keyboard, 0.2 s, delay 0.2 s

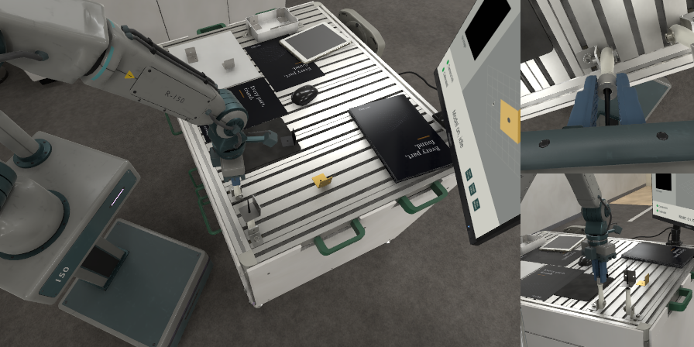R -77 604 362, -1 100 0, 16 0 -99, 18. Camera 723, -2 85 52, 100 2 0

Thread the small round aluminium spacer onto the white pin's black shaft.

> z28
